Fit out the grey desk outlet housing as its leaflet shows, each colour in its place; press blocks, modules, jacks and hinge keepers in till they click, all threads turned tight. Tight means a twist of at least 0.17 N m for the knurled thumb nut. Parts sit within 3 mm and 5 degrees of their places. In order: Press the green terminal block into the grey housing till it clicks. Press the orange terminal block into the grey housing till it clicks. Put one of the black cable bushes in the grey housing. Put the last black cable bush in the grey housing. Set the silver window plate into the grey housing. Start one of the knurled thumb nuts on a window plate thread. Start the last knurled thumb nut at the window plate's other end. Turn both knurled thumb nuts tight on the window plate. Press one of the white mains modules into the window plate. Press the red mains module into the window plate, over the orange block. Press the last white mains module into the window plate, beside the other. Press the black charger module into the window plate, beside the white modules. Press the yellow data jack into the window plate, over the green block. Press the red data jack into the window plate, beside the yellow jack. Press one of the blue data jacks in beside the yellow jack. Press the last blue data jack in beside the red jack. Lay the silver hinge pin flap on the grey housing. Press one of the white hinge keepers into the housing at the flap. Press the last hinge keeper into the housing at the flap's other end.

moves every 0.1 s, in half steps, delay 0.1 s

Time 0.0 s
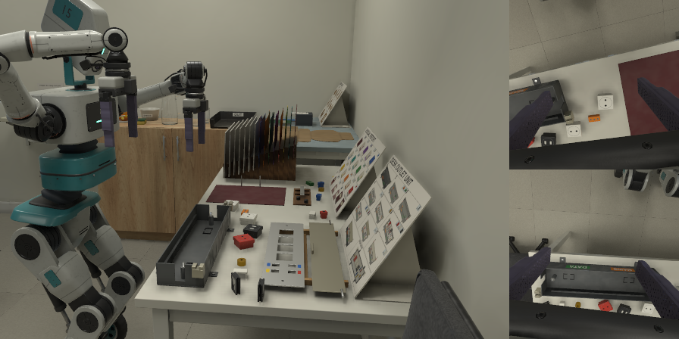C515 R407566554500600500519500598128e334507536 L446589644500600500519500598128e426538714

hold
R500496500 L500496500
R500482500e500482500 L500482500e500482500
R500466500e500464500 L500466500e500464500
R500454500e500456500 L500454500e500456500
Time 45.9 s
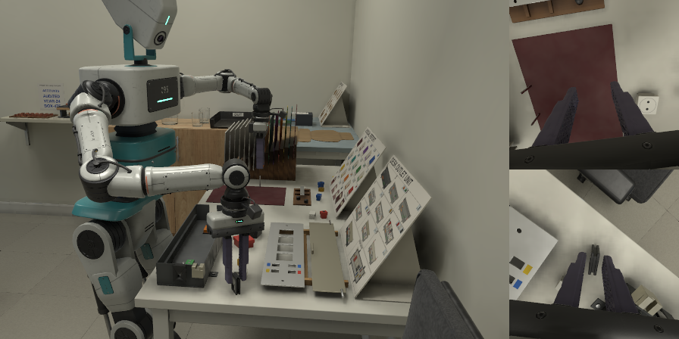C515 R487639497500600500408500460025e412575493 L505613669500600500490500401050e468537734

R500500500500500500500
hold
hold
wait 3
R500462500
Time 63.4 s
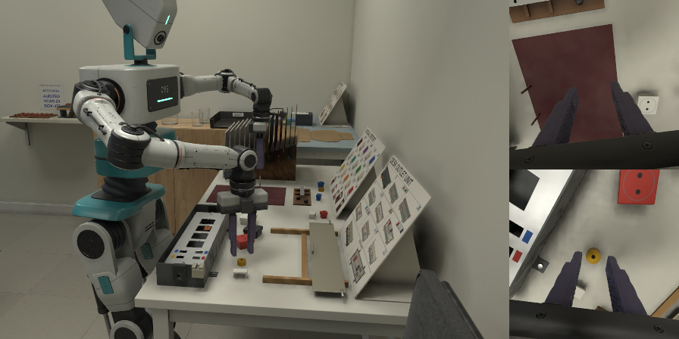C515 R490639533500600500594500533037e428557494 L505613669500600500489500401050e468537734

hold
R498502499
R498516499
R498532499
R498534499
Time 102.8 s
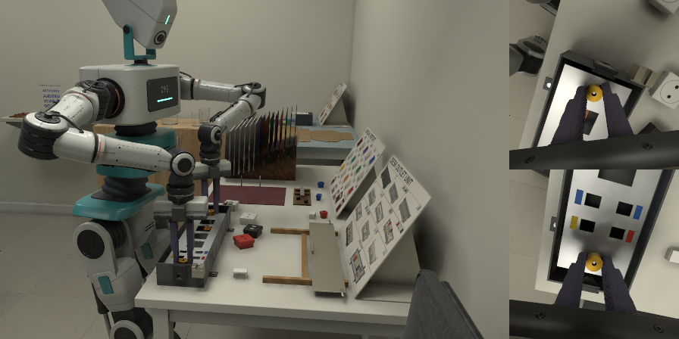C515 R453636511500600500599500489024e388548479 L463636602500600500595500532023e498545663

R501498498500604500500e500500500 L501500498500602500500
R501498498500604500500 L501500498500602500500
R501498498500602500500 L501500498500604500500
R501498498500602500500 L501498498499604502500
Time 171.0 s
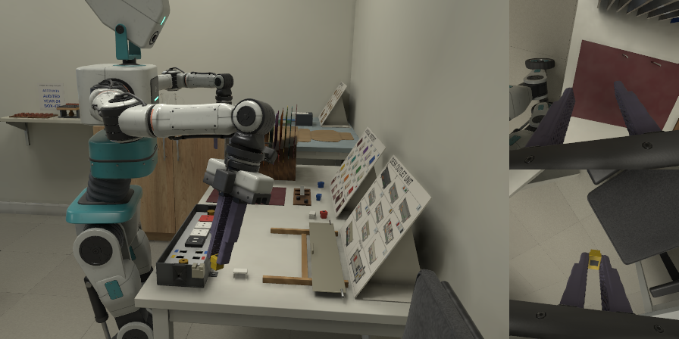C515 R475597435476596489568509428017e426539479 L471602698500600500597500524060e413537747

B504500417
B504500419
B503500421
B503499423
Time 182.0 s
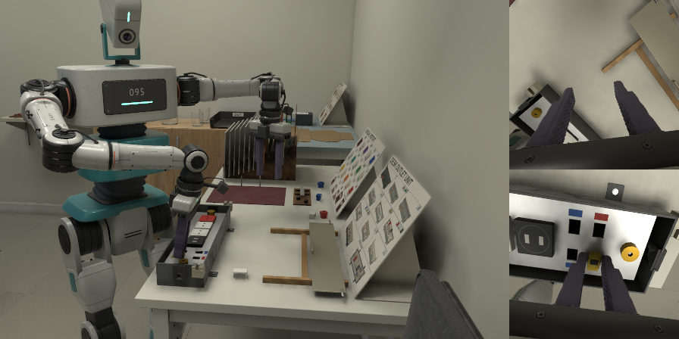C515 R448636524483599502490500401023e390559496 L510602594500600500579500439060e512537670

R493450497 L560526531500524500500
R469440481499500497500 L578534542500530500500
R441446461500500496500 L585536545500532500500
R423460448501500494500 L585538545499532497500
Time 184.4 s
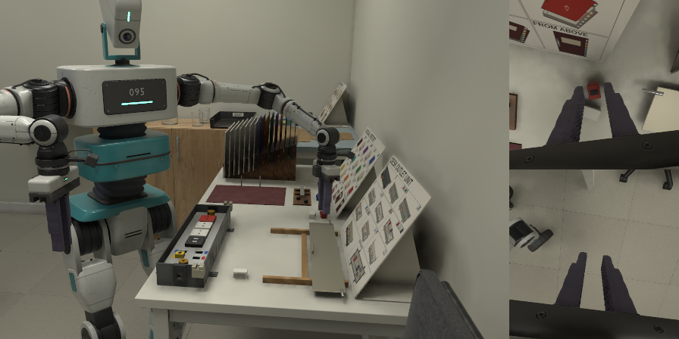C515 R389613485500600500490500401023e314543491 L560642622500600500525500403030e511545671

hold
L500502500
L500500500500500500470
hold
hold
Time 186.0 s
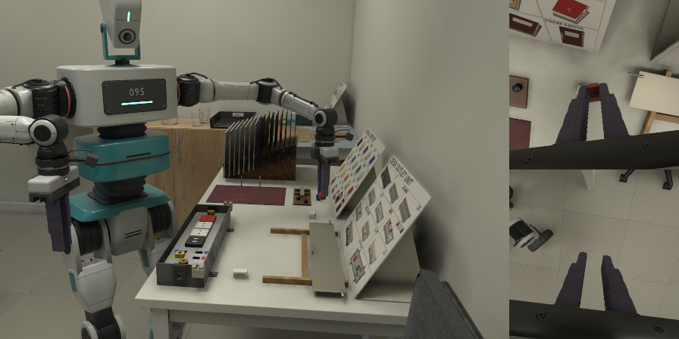C515 R389613485500600500490500401023e314543491 L557623619501600499524499403017e509542675

L428482428500508500500
L424494423497508501500e512494479
L424500423497508501500
L423500425498508499500
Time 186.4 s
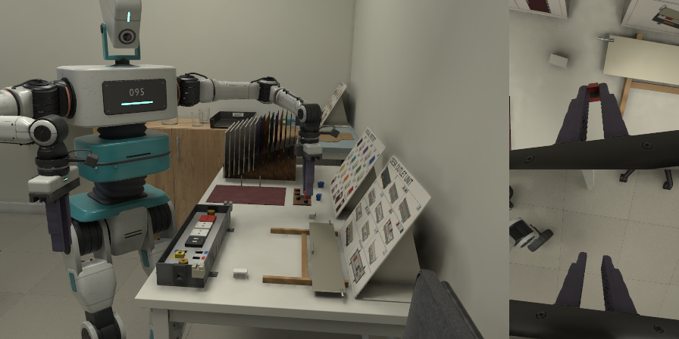C515 R389613485500600500490500401023e314543491 L541619603502600498519498402017e510540673

L422502427498508499500
L425500426496508500500
L425500424496508500500
L423500425498508499500
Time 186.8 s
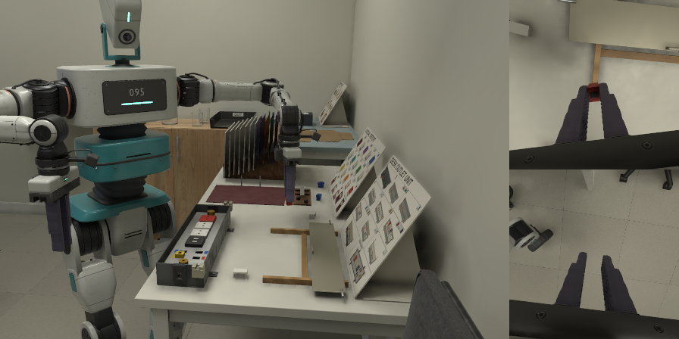C515 R389613485500600500490500401023e314543491 L522619584503600496512496401017e515542661

L423500425498508499500e515500427
L425500426498508499500
L425500426498508499500
L425500426496508498500
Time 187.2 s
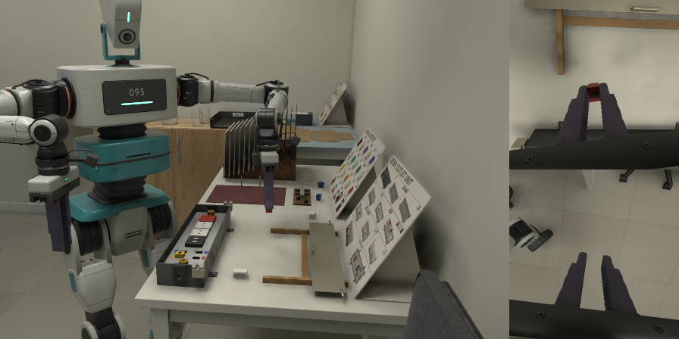C515 R389613485500600500490500401023e314543491 L508619570504600496507495400017e517542649

L425500424496508498500
L424500423498508499500
L424500423498508499500e485502406
L425500426496508498500e478498407
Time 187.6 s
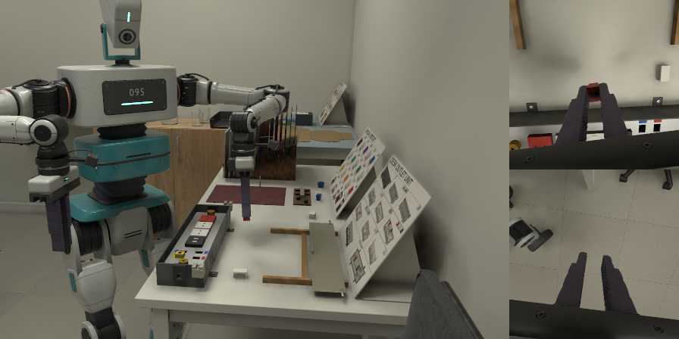C515 R389613485500600500490500401023e314543491 L491619553505600494501494400017e516544629

R500500500 L425500426496508498500
L425500426496508498500
L425502426496508498500
L426508427496508498500
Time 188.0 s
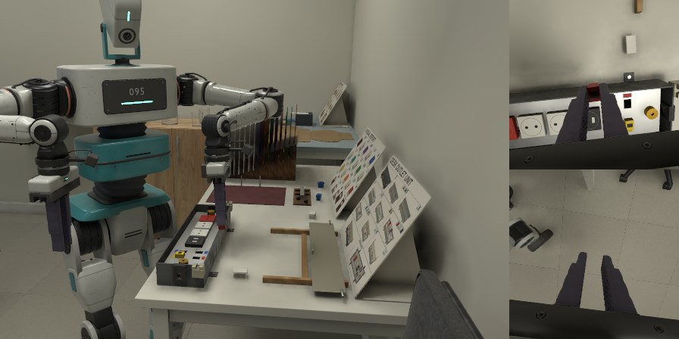C515 R389613485500600500490500401023e314543491 L472620535506600492494492400017e508545603

L434526435496508498500
L446544445498506499500e453520440
L467550467498504499500
L486544487
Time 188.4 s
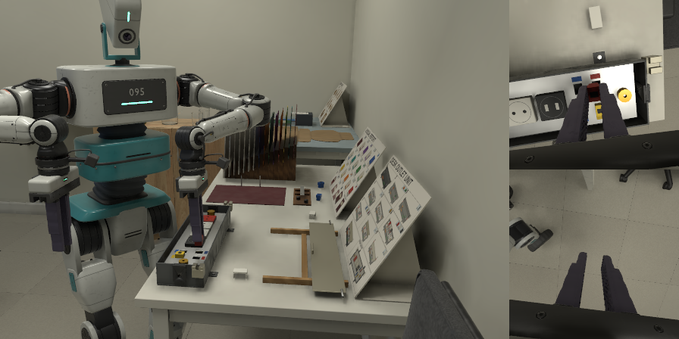C515 R389613485500600500490500401023e314543491 L461627523507599491490492401017e499548592

L497528496
hold
hold
hold
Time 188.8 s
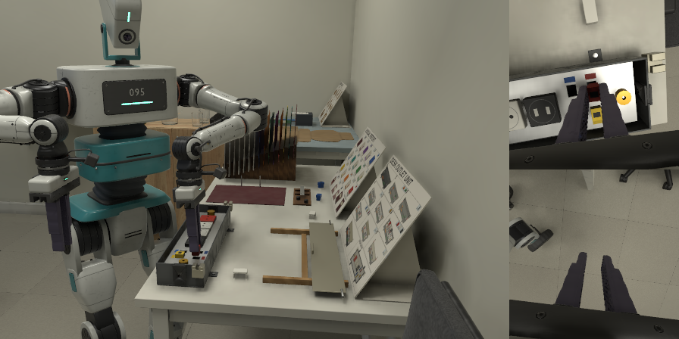C515 R389613485500600500490500401023e314543491 L460631522507599490489491401017e497552590

hold
hold
hold
L502500501
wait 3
L500504500
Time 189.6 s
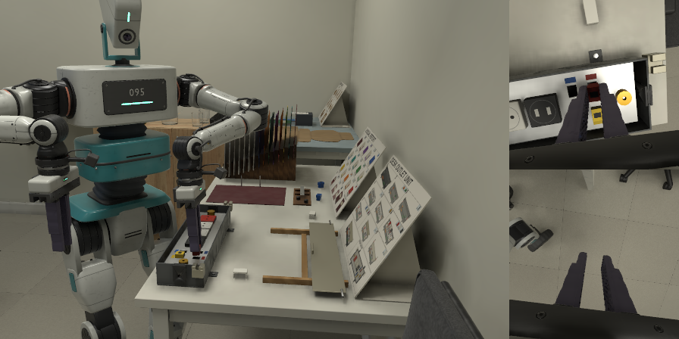C515 R389613485500600500490500401023e314543491 L460631523507599490489491401017e497551590

L501510498
L501512498
L499512502
L495508506
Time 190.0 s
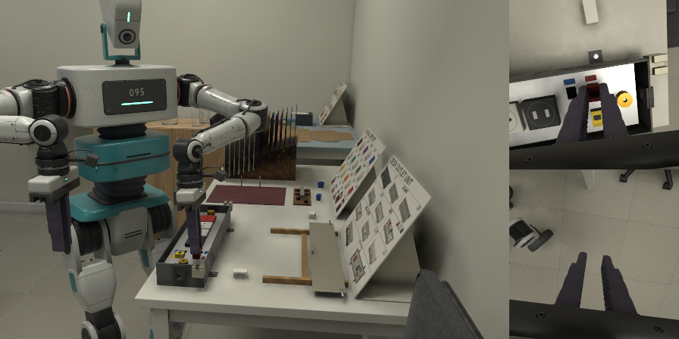C515 R389613485500600500490500401023e314543491 L460634522507599491489491401017e497553590

L493502510
L495504506506500505500
L496506505515500511500
L499506502517500510500
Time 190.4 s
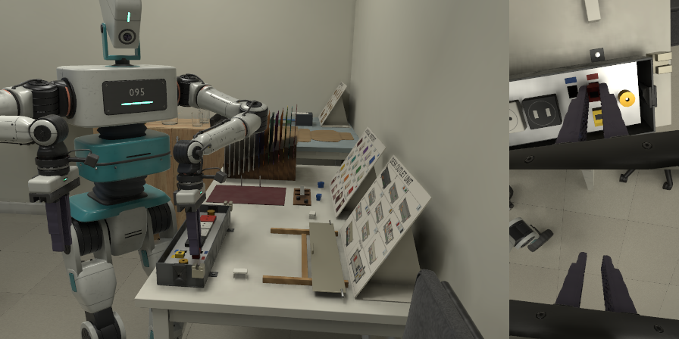C515 R389613485500600500490500401023e314543491 L460634523505600493489493401017e497553590

L501506498512500508500
hold
L500504500
hold
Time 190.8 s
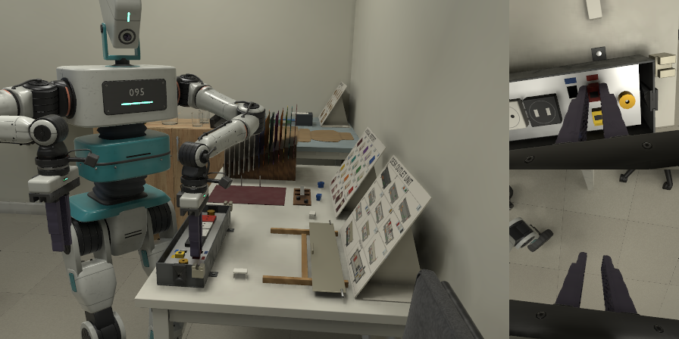C515 R389613485500600500490500401023e314543491 L460635523500600499490499401017e495554588

hold
L500514500
L500526500
L500530500
L500530500
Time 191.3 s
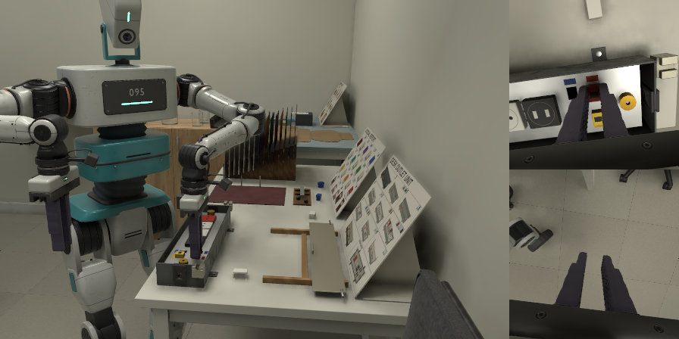C515 R389613485500600500490500401023e314543491 L460636523500600499490499401017e495555588

L500524500
hold
hold
L500508500
L500496500
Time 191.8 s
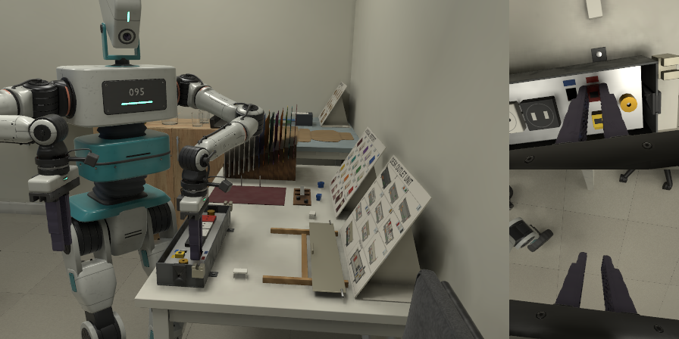C515 R389613485500600500490500401023e314543491 L460637523500600500490500401017e494556588

L500494500
hold
L500492500
hold
L500494500500500500510
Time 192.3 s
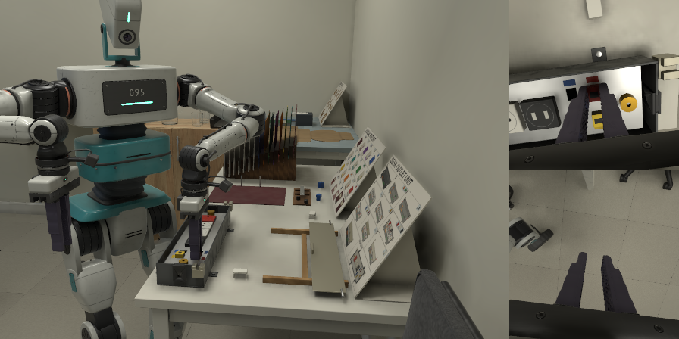C515 R389613485500600500490500401023e314543491 L460637523500600500490500401017e495556588

L500494500500500500506
hold
hold
hold
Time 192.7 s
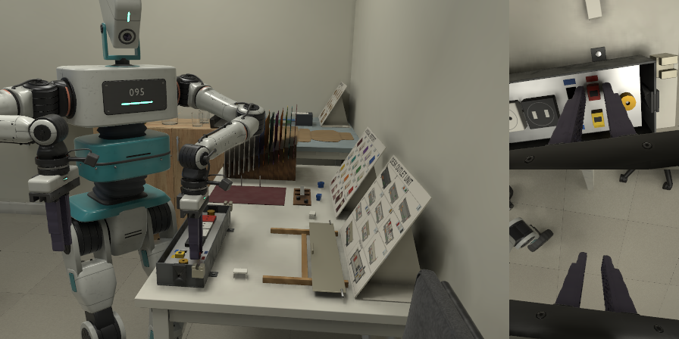C515 R389613485500600500490500401023e314543491 L460636523500600499490499401027e495555588

hold
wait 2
L500500500
L500496500
L502474501
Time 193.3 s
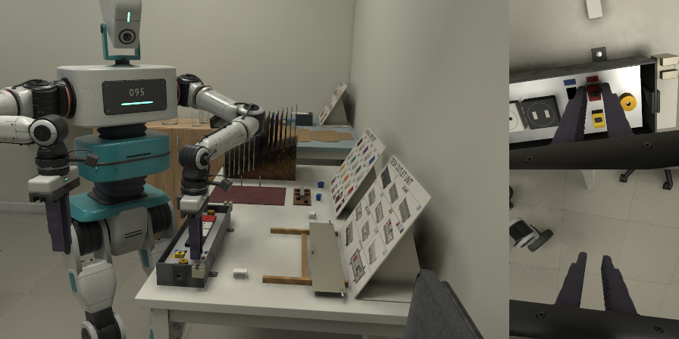C515 R389613485500600500490500401023e314543491 L460636523500600500490500401023e495555588

L505452507500498500500e514468507
L525446536500492500500
L546456566501484498504
L558474583502478501500
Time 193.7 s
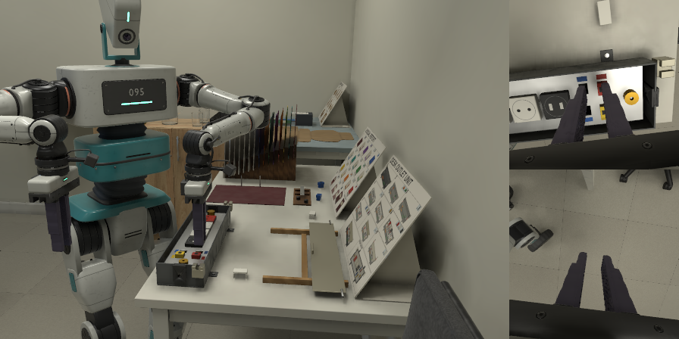C515 R389613485500600500490500401023e314543491 L465626530501600499496499400023e502549595

L562490588502478501500
L565498591502478501500
L564500593502476501500e541492600
L562502592502476501500e534486601
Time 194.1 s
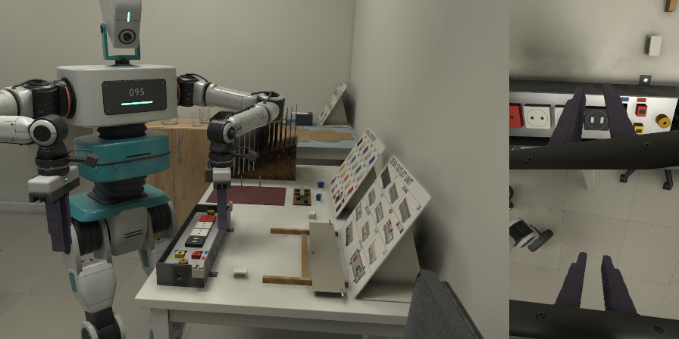C515 R389613485500600500490500401023e314543491 L477624547500600499511499401027e511548611

L563502590503478499500
L563500590503478499500
L564500593502476501500
L564502593502476501500
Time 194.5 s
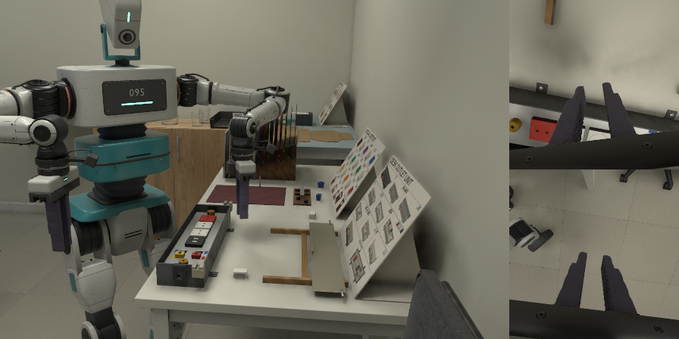C515 R389613485500600500490500401023e314543491 L491624567500600499528499404027e517546634

L563500590502478501500
L564500588501478498500
L563500590501476498500
L563500590502478501500
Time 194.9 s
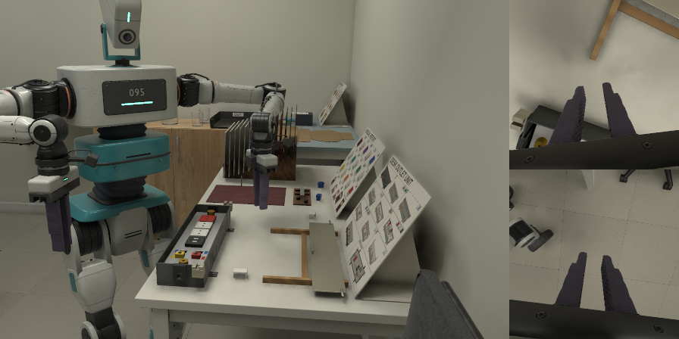C515 R389613485500600500490500401023e314543491 L505624588500600499545499411027e515544659

L563500590502478501500
L563500590503476499500
L563500590501476498500
L563502590500478500500
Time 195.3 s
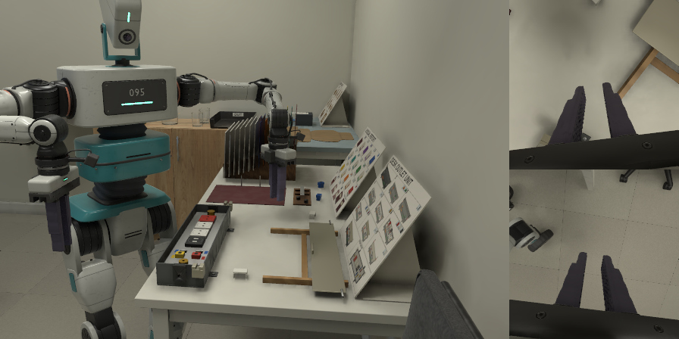C515 R389613485500600500490500401023e314543491 L519624608500600500560500420027e508542678

L563500590502478501500
L564500588503478499500
L563500590501476498500
L563500590500476500500
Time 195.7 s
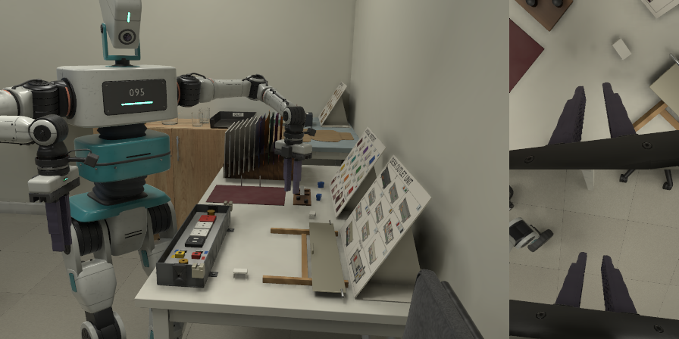C515 R389613485500600500490500401023e314543491 L533624628500600500573500432027e499539690

L563500590500478500500
L563500590501478498500e482500520
Re500494500 L563500590501476498500e489502515
L563502590501476498500e495500506
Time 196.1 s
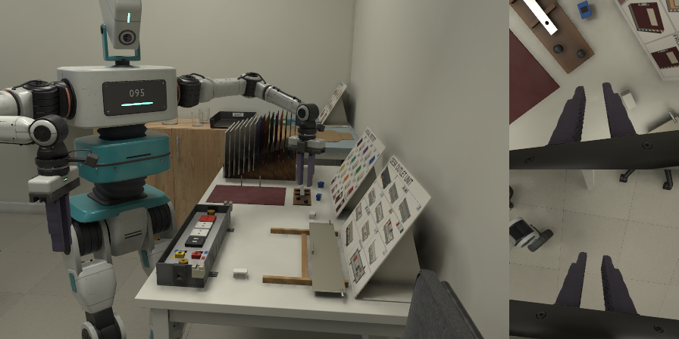C515 R389613485500600500490500401023e314544491 L547624648500600500584500446027e494538696

L564508588501478498500e504500500
L557528580503480499500e511504490
L548544567503484499500e518506480
L529550541501490498500e518506482
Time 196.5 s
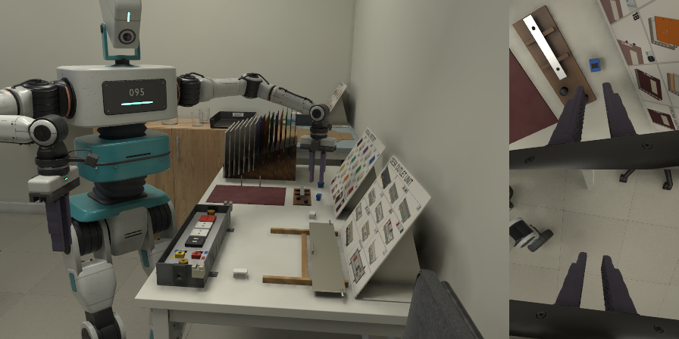C515 R389613485500600500490500401023e314542491 L561630668499600500592501461027e496538695

L514548518501496498500
L502530505
hold
L500500500
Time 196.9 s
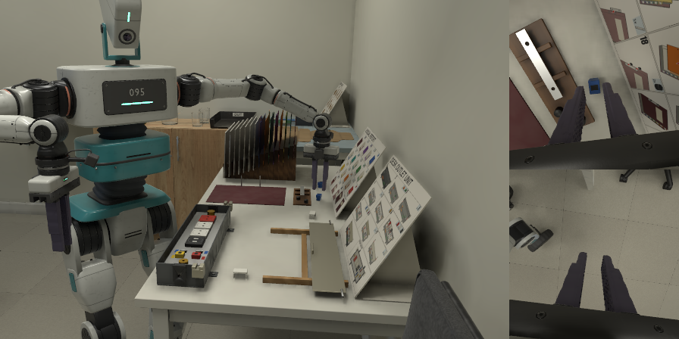C515 R389613485500600500490500401023e314542491 L563636670500600500593500463027e498539692

hold
L501502498
L499516497500502500500
L499530497500506500500
L501532498
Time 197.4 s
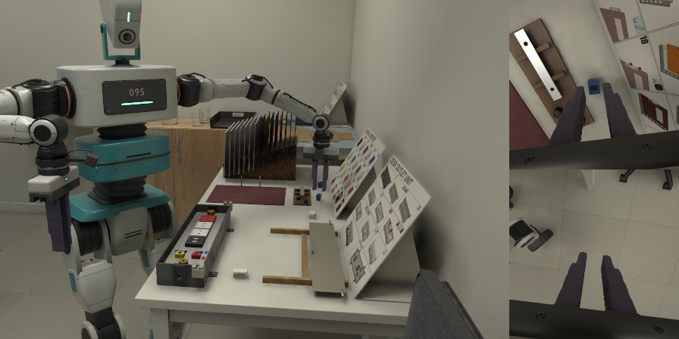C515 R389613485500600500490500401023e314542491 L563638670500600501593500462027e498539692

L500526500
L500516500
L500506500
hold
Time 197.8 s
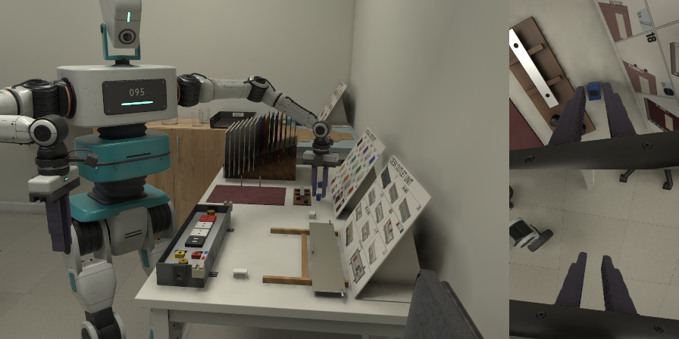C515 R389613485500600500490500401023e314542491 L563643670500600501592500460027e500541690

hold
L500500500500500500473
hold
hold
hold
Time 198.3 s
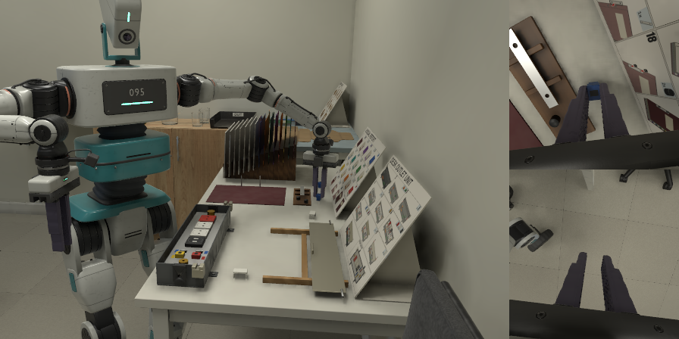C515 R389613485500600500490500401023e314542491 L563643670500600501592500460017e500541690

hold
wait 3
L500462500
L498424499
L491406491500502500500
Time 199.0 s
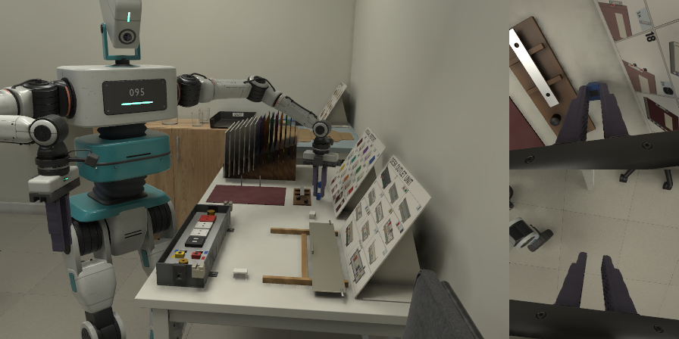C515 R389613485500600500490500401023e314542491 L563640670500600501592500460017e499540691

L480410477499506502500
L463432453499512502500
L444458431498518499500e479500521
L434480420498522499500e485502517
